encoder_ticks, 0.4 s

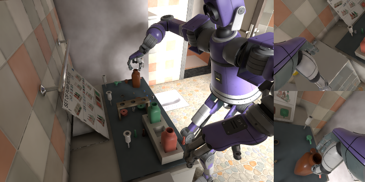R joints 90 96 -74 139 48 -84 95, 370 -399 973, 0 0 -100, 68 -74 0, 46, tips 14 16 124, 24 77 125, 6 77 125, -10 40 66. L joints 113 80 -64 95 99 -76 -12, 492 393 1123, 0 0 -100, -89 46 0, 96, tips 15 12 123, 21 -106 124, 4 -106 125, -13 -107 122. Torso joints 435. Base. Camera 744 548 1497, -30 -76 -57, -92 40 -5
3072,3144,1210,3629,2589,1089,3133,46,14,16,124,24,77,125,6,77,125,-10,40,66,3328,2962,1314,3132,3176,1178,1915,96,15,12,123,21,-106,124,4,-106,125,-13,-107,122,435,0,0,2048

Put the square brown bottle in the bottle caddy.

3055,3138,1195,3624,2564,1103,3148,46,14,16,124,23,77,125,6,77,125,-10,40,66,3328,2962,1314,3132,3176,1178,1915,96,15,12,123,21,-106,124,4,-106,125,-13,-107,122,435,0,0,2048
